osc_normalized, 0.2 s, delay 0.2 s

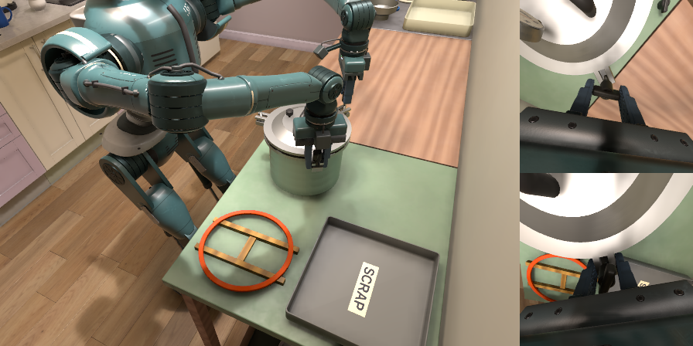R 502 -40 921, 0 -1 -100, 86 50 0, 29. L 502 196 972, 0 0 -100, -40 92 0, 38. Base. Camera 671 -633 1486, -34 63 -70, 90 44 -5

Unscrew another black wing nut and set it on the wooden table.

[0.000, 0.000, 0.000, 0.000, 0.000, 0.000, 1.00, -0.141, 0.239, 0.006, -0.001, -0.005, -0.222, 0.48, 0.000, 0.000, 0.000]
